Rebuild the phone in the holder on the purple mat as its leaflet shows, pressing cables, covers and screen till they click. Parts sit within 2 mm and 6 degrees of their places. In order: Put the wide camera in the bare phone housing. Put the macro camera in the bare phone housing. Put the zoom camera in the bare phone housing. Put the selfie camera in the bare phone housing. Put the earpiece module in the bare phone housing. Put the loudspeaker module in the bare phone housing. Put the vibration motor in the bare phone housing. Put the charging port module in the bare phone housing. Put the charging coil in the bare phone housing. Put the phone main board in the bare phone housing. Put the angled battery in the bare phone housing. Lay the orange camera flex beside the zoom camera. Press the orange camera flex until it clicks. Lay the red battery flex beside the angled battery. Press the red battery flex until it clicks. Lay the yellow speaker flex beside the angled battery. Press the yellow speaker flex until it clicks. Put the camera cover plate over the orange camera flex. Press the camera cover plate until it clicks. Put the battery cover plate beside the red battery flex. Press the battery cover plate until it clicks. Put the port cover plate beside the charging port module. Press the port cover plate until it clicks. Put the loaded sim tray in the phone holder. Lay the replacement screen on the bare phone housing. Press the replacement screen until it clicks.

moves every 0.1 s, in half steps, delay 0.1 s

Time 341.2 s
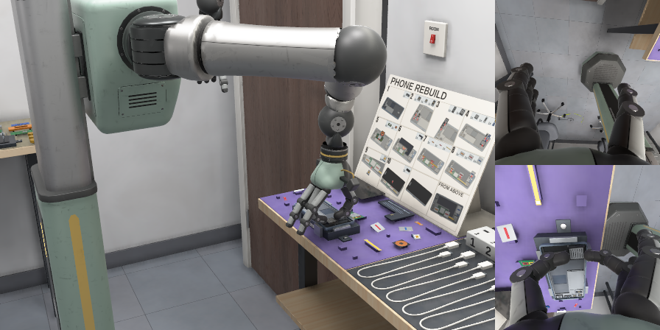C520 R542648569494600497410493457019t500480629i523590638m500516630r477591638e545544505 L476593699500600500539500408126t500576645i523426647m500426647r477426647e408511723

hold
hold
hold
R499502499
R499504499
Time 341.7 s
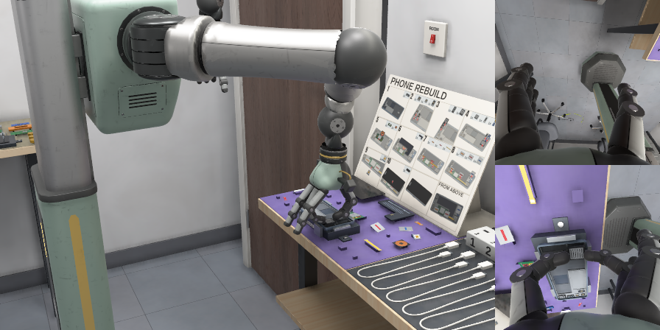C520 R542648569493600497408492461019t500480629i523590638m500516630r477591638e545545505 L476593699500600500539500408126t500576645i523426647m500426647r477426647e408511723

R499506499
R499506499500500497500
hold
R499500499
hold
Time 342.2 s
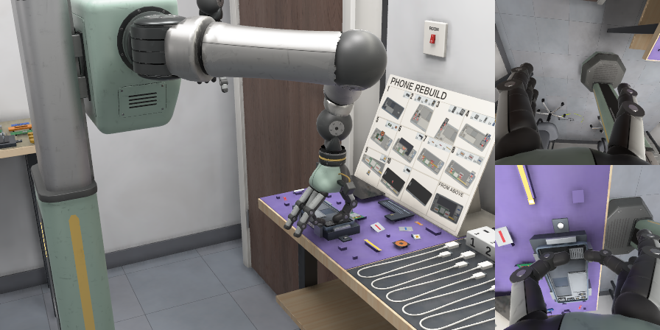C520 R542650569494600497408493461019t500480629i523590638m500516630r477591638e545545506 L476593699500600500539500408126t500576645i523426647m500426647r477426647e408511723

hold
Rt500501500m500498500
R499498499t500501500m500499500
Rt500499500m500501500
R499496499
R499494499t500498500m500502500
R499490499t500497500i500506496m500504500r500506496
R499484499t500498500i500508495r500508494
